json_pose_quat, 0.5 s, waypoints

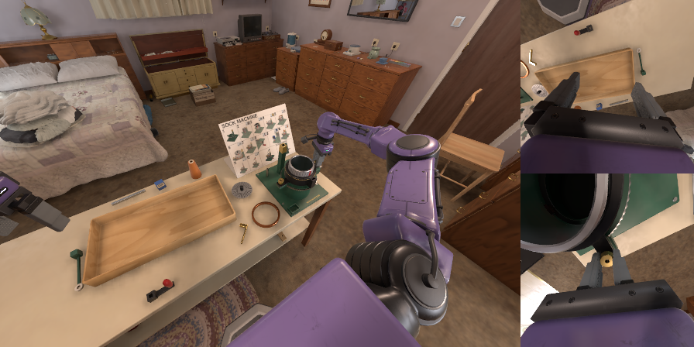R 498 -607 907, 0 -1 -100, 95 -31 0, 23. L 508 268 1150, 0 0 -100, 45 89 0, 94. Base. Head -32 47. Camera 117 -43 1485, 58 -36 -73, -53 -85 0
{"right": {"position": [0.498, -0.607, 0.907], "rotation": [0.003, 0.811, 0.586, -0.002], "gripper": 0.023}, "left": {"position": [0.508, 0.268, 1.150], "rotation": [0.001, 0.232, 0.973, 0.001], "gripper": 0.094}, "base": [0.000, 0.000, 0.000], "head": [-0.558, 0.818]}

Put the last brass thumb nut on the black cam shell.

{"right": {"position": [0.499, -0.607, 0.906], "rotation": [0.001, 0.962, 0.274, -0.001], "gripper": 0.000}, "left": {"position": [0.509, 0.268, 1.150]}}
